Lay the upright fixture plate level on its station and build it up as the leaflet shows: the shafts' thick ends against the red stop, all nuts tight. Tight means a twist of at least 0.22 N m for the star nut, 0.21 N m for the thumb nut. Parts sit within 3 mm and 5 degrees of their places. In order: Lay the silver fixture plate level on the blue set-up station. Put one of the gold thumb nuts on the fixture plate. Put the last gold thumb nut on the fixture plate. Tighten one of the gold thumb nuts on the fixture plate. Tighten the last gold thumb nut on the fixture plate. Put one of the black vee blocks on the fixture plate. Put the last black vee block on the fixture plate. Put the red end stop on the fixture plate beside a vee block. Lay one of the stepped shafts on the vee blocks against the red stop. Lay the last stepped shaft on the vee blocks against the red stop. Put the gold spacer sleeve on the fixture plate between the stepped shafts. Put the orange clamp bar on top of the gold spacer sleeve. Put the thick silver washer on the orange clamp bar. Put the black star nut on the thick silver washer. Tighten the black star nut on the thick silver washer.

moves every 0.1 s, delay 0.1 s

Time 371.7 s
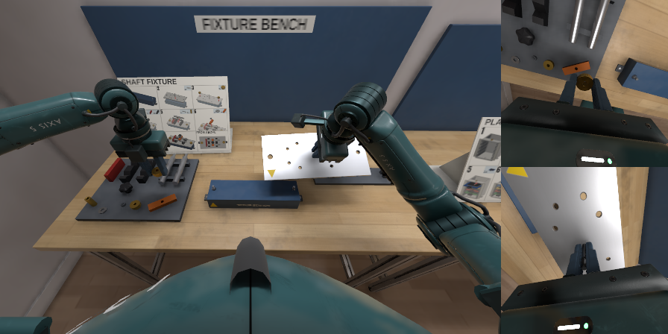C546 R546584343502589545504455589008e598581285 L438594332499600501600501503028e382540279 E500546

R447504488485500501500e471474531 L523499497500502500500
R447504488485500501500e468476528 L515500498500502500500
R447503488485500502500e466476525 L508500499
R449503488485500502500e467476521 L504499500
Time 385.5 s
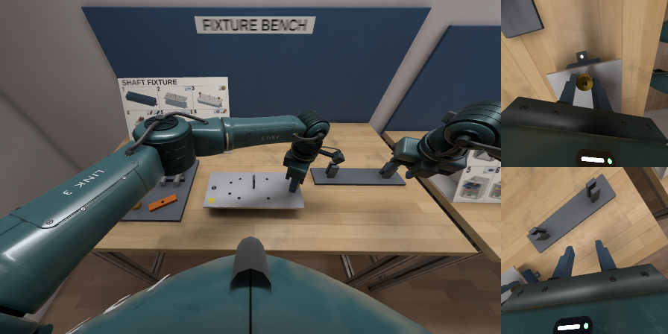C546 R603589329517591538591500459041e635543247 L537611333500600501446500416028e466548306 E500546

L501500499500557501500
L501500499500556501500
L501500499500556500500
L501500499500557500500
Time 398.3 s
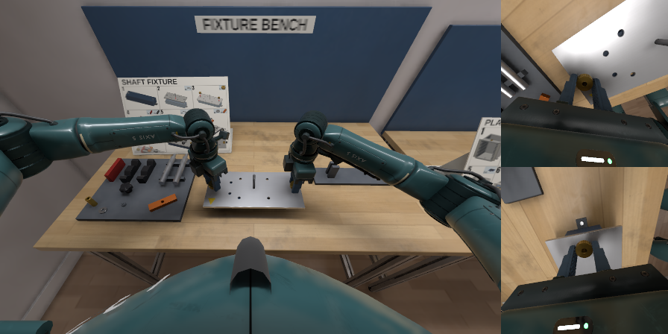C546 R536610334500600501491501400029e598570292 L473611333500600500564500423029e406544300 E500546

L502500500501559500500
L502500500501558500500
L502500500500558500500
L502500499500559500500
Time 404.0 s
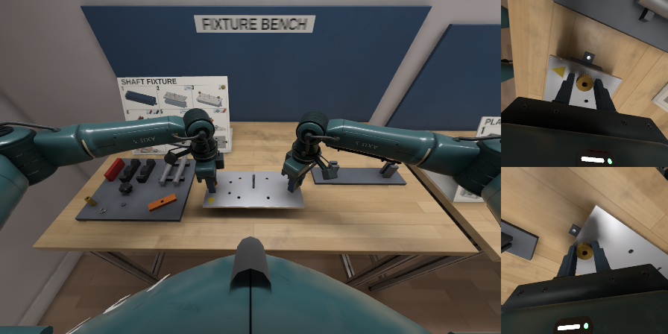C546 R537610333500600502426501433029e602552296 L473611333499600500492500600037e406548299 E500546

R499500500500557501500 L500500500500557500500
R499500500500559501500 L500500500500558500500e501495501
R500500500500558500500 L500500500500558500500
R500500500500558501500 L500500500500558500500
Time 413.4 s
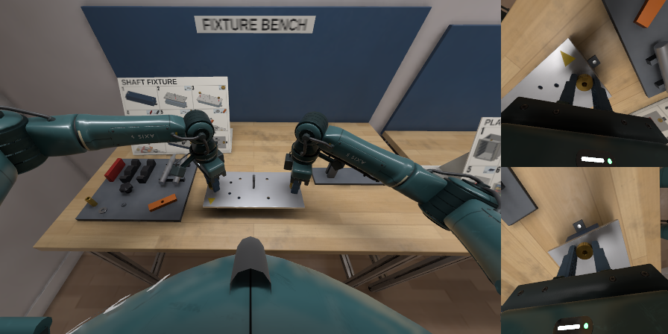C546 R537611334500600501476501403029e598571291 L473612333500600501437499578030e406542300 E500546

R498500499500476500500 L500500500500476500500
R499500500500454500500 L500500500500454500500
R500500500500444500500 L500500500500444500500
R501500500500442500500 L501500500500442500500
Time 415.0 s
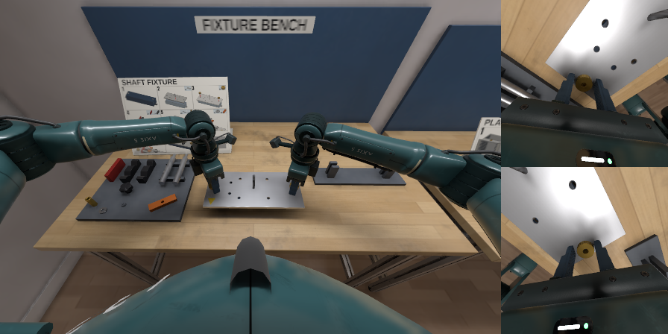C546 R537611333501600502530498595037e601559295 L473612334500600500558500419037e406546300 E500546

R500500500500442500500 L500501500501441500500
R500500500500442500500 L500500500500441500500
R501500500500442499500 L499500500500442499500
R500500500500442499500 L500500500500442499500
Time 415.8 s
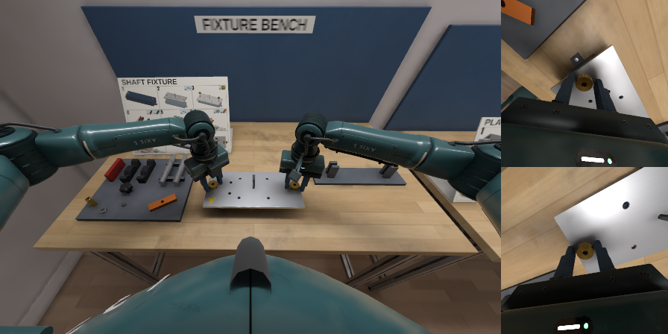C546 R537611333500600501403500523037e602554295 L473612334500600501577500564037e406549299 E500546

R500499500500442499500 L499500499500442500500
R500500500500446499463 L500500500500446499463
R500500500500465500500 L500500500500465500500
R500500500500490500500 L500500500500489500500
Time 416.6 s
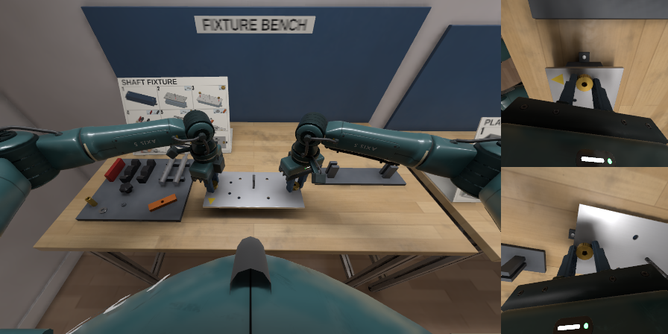C546 R537611333500600502408501461029e602553296 L473612334500600501525499597029e406550299 E500546

R500500500500559501500 L500500500500559501500
R500500500500558501500 L500500500500559501500
R501500500500558501500 L500500500500558501500
R501500500501559501500 L500500500500558501500e500493501
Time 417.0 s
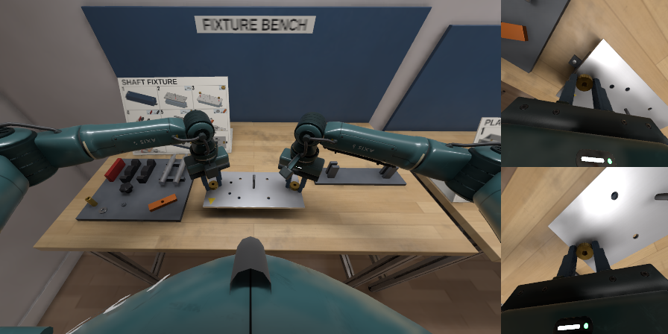C546 R536611333501600501416500555029e602555295 L473612334500600501594500533029e406549299 E500546

R501500500501559501500 L500500500500558501500
R502500500501558500500e502503498 L501500500500558501500
R502500499500558500500 L501500500500559501500
R502500499500559500500 L501500500501559501500
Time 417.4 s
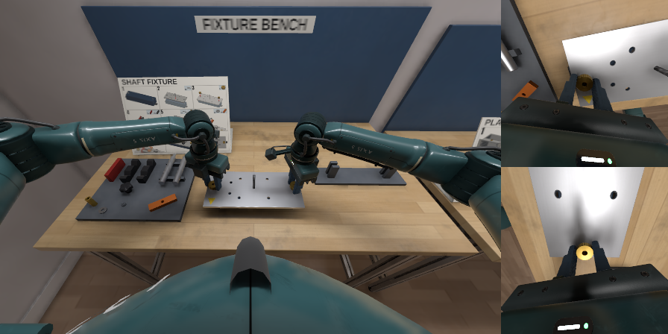C546 R536611334500600501489499599029e601557295 L473612334500600500586500449029e406547299 E500546

R502500498500559500500 L501500500501558501500
R502500498500559500500 L501500500501559501500
R502500497500558500500 L501500500501559500500e501494501
R502500497500558500500 L501500500501558500500
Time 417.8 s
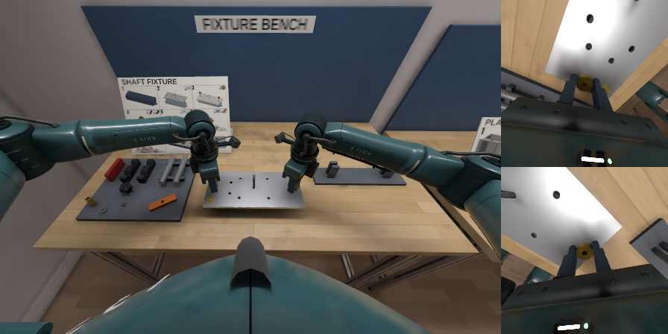C546 R536611334500600502570499572029e601560294 L473612333500600500515500401029e407546299 E500546

R502500497500558500500 L501500499501558500500
R501500496499558500500 L501500499500559500500
R501500496499558500500 L501500499500559500500
R500500496499558501500 L501500499500558500500
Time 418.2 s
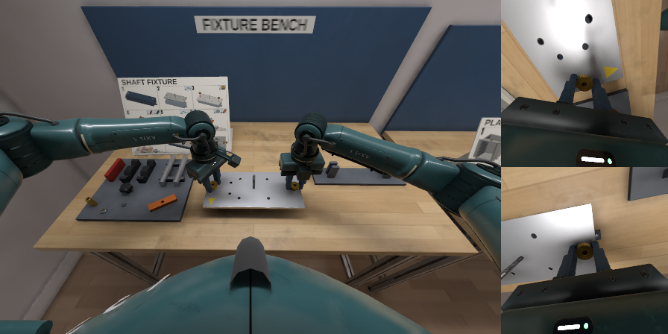C546 R537611334500600502600500493029e600563293 L473612333500600500434500425029e407544300 E500546

R500500496499559501500 L501500499500558500500
R499500496500558501500 L501500499500559500500e501495501
R499500496500558501500 L501500499500559500500
R498500497500558502500 L501500499500559500500
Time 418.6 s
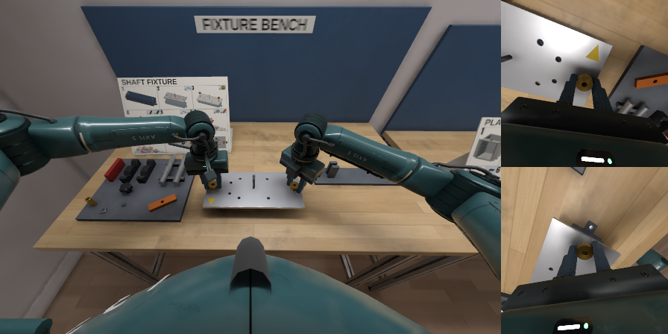C546 R537611334501600502558501418029e599567293 L473612333500600500400500503029e407543300 E500546

R498500497500558502500 L501500499500558500500
R498500498500554501500 L500500499500554500500
R498500498500534501500 L501500499500535500500
hold
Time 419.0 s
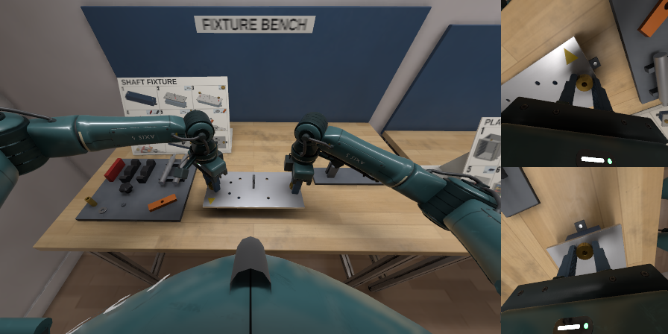C546 R537611334501600501487501401029e598571291 L473612333500600500428500569029e406542300 E500546

hold
hold
R498500499501501501514 L500500499500501500515
R498500499501498501508 L500500499500498500508
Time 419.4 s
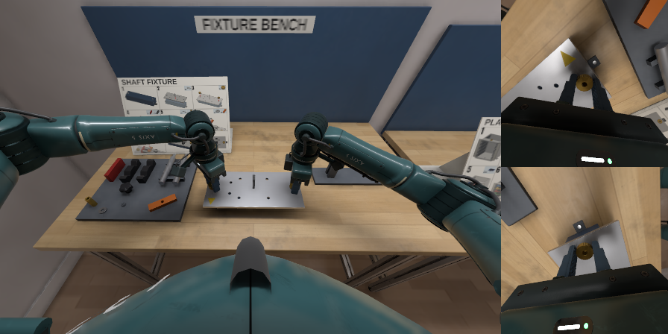C546 R537611334501600501477501403029e597572291 L473612333500600500436500577029e406542300 E500546

R498500499500477500500 L500500500501477500500
R500500500500454500500 L500500500500454500500e500499500
R501500500500443500500 L500500500500444500500
R500500500500442500500 L501500500500442500500
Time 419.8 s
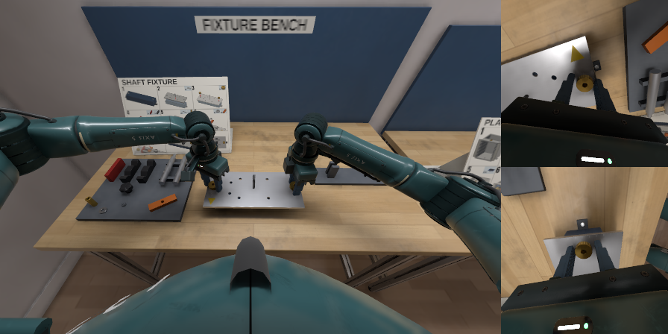C546 R537611333500600502520502402037e598571292 L473613333500600501409500542037e406543300 E500546

R500500500500442499500 L501500500500441500500
R500500500500442499500 L500500501500441500500
R500500500500441500500 L500501500500442499500
R500500500500441500500 L500500500500442499500
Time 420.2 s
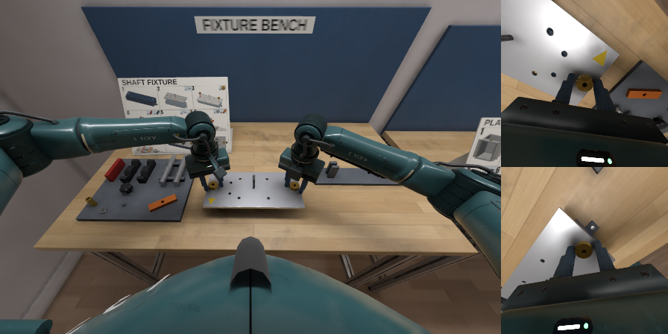C546 R537611333501600502583500444037e600566293 L473612333499600501405500467037e407544300 E500546

R500500500500442500500 L500500500500442500500e500501500
R500499500500442499500 L500500500500441500500
R500500500500442499500 L500500501500441500500
R500500500500442500500 L500500501500442500500
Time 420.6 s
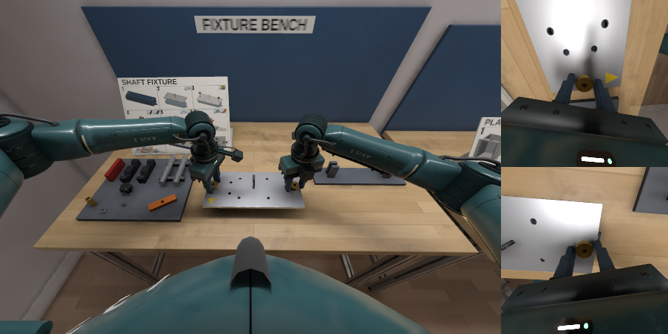C546 R537611333501600502593499538037e601563294 L473612333500600501475500403037e406545300 E500546

R500500500499442500500 L500500500500442500500
R500500500500442500500 L500500500501442500500e500500500
R500500500500442500500 L499500500501442500500
R500500500500441499500 L500500500500442499500
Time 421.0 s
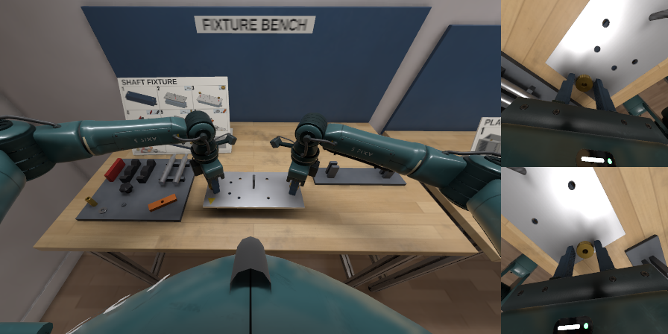C546 R537611333500600502531498595037e601559294 L473612334499600501558501419037e407546300 E500546

R500500500500441499500 L500500500500441499500
R500500500500442500500 L499500501500441500500
R501500500499442500500 L499500500500442500500
R500500500500442499500 L500500499500442500500
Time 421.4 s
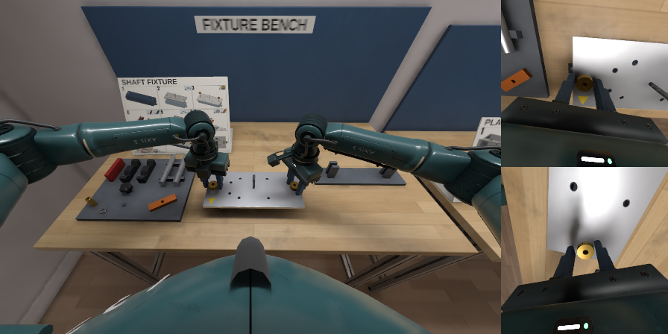C546 R537611333500600502456498590037e602557295 L473612334500600501598500482037e406547299 E500546

R500500500500442499500 L500500500500442500500e500501500
R500499500500442500500 L500500500500442500500
R500499500499442500500 L500500500500442500500
R500500500500441499500 L500500499500441500500
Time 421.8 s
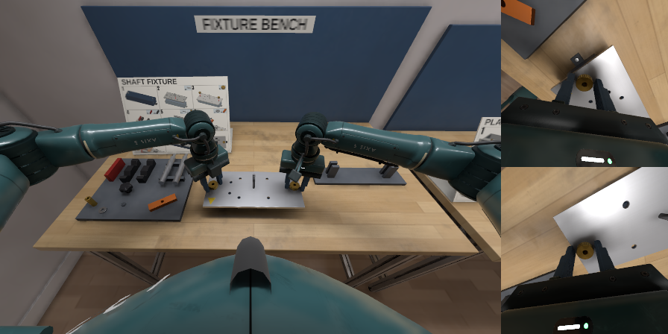C546 R537611333500600502403500524037e602554295 L473612334499600501577500564037e406548299 E500546

R500500500500441500500 L499500499500441500500
R500500500500446500463 L500500500500445499463
R500501500500465500500 L500500500500465500500
R500500500500490500500 L500501500500490500500
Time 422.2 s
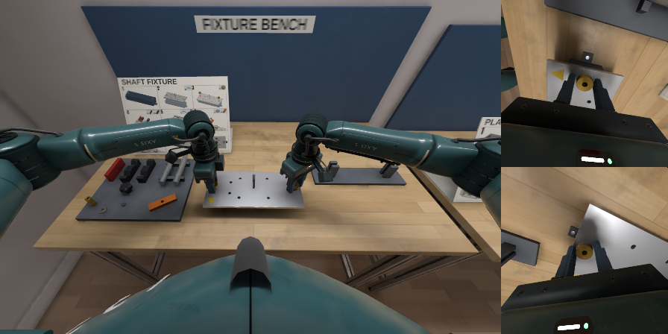C546 R537611333500600502422501437030e602552296 L473612334500600501495499600030e406551299 E500546

R499500500500521500500 L500500499500521500500
R499500500500546500500e499501500 L500500500500546500500e500494501
R499500500500557500500 L500501500500557500500
R500500500500559500500 L500501500500559501500
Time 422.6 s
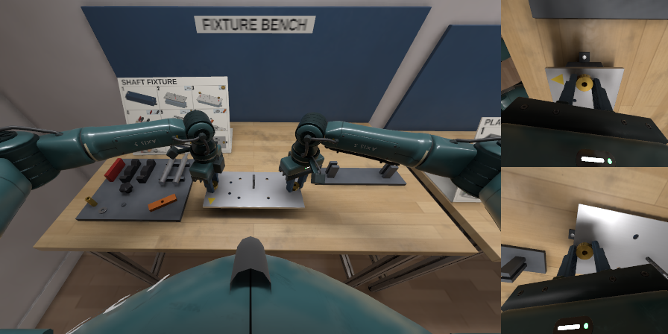C546 R537611333500600502408501462029e602553296 L473612334500600501524499597029e406550299 E500546

R500500500500558501500 L500501500500559501500
R500500500500558501500 L500501500500559500500
R501500500500559501500 L500501500500558500500e500494501
R501500500500559501500 L500501500500558501500
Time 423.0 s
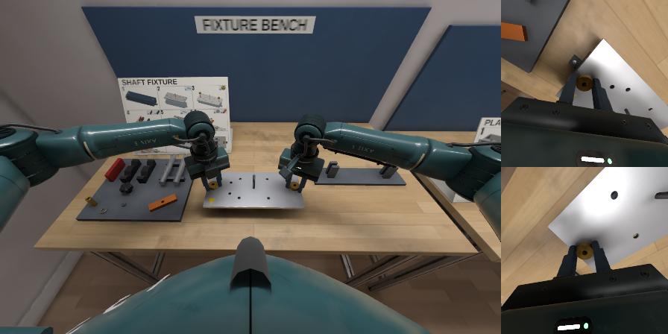C546 R536611333500600501417500556029e602555295 L473612334500600501594500533029e406549299 E500546

R501500500501558501500 L500501500500558501500
R502500499501558500500 L501501500500558501500
R502500499500559500500 L501501500500559501500
R502500499500559500500 L501501500501559501500
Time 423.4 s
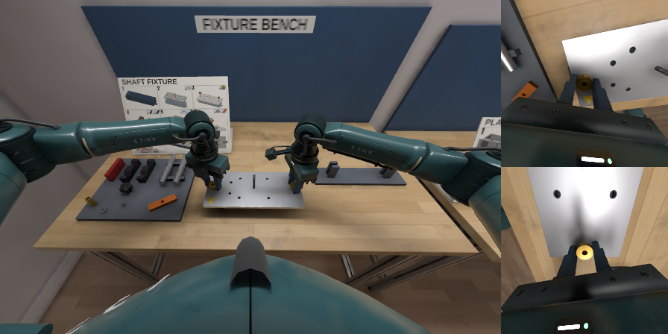C546 R536611334500600501479499598029e601558295 L473612334500600500591500459029e406547299 E500546

R502500498500559500500 L501501500501559500500
R502500498500558500500e501503498 L501501500500559500500e501494501
R502500497500558500500 L501501500500558500500
R502500497500558500500 L501501499501558500500
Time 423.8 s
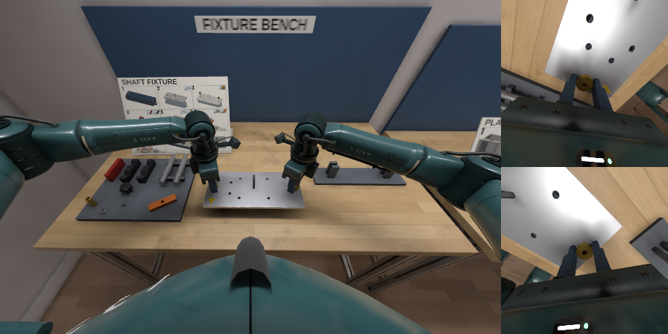C546 R536611334500600501562499578029e601560294 L473612333500600500526500403029e407545299 E500546

R501500497500558500500 L501501499501559500500
R501500496499559500500 L501501499500559500500
R501500496499558500500 L501501499500558500500
R500500496499558501500 L501501499500558500500
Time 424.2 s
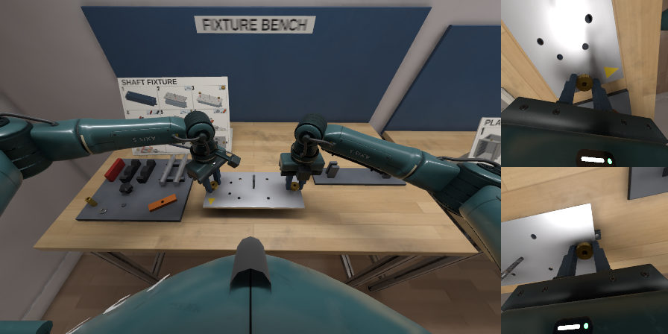C546 R537611334500600502600500491029e600563293 L473613333500600500434500425029e406545299 E500546

R500500496499558501500 L501501499501559500500e501495501
R499500497499558501500 L501501499501559500500
R499500497500558501500 L501501499500559500500
R499500497500558501500 L501501499500559501500
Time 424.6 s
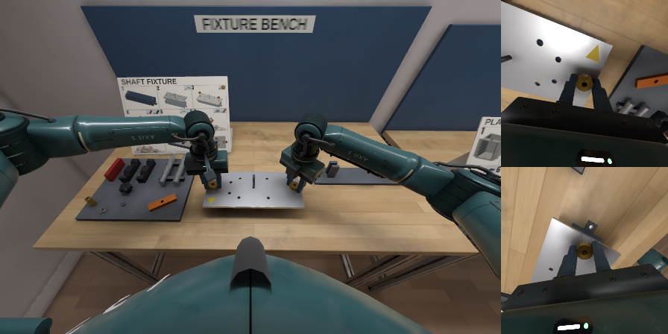C546 R537611334501600502557501418029e599567293 L473612333500600501400500503029e406543300 E500546

R499500497500558501500 L501501499500558501500
R498500498500554501500 L500501499500554501500
R498500498500534501500 L500500499500534500500
R498500498500512501500 L500500499500513500500
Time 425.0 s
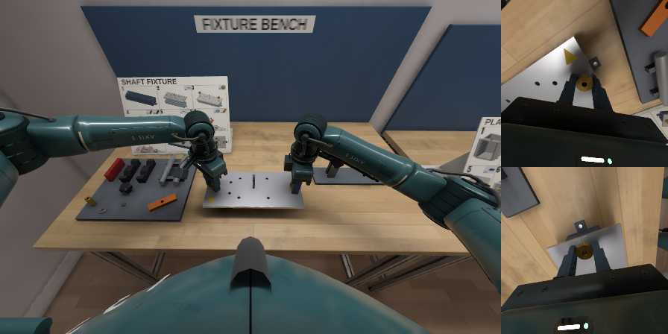C546 R537611334501600501487501401029e598571292 L473612333500600501428500570029e406542300 E500546

hold
hold
R500500500500500500500
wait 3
R499500499500500501515 L500500499500501500515
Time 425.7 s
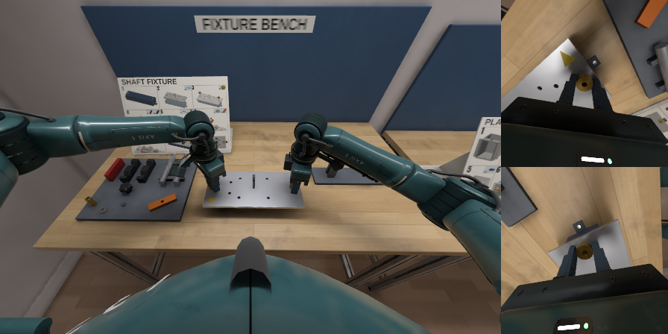C546 R537611334501600501475501403029e597571292 L473612333500600501437500578029e406542300 E500546

R498500499500497501508 L500500499500498500508
R499500499500477500500 L500500499500477500500
R500500500500454500500 L500500500500454500500
R500500500500444500500 L501500500500443500500
